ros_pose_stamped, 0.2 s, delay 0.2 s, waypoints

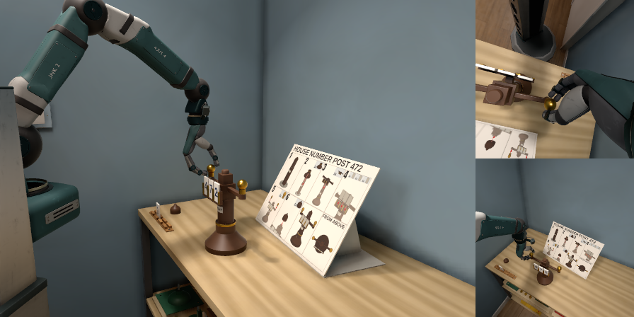R 430 -345 1040, 12 -59 -80, -15 78 -60, 30, tips 15 24 124, 24 69 125, 7 69 125. Base. Camera -612 -610 1278, 97 16 -19, 17 -99 0
pose: {position: {x: 0.4303, y: -0.3453, z: 1.0398}, orientation: {x: -0.092, y: 0.944, z: -0.316, w: 0.031}}
gripper: {position: 0.0302}
thumb: {thumb_x: 0.0147, thumb_y: 0.0239, thumb_z: 0.1243}
index: {index_x: 0.0240, index_y: 0.0687, index_z: 0.1252}
middle: {middle_x: 0.0068, middle_y: 0.0695, middle_z: 0.1247}
base: {forward: 0.0000, left: 0.0000, turn_left: 0.000}

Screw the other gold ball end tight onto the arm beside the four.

pose: {position: {x: 0.4292, y: -0.3455, z: 1.0401}, orientation: {x: -0.265, y: 0.911, z: -0.303, w: 0.088}}
gripper: {position: 0.0291}
thumb: {thumb_x: 0.0148, thumb_y: 0.0242, thumb_z: 0.1243}
index: {index_x: 0.0240, index_y: 0.0686, index_z: 0.1252}
middle: {middle_x: 0.0063, middle_y: 0.0691, middle_z: 0.1247}
base: {forward: 0.0001, left: 0.0000, turn_left: 0.001}
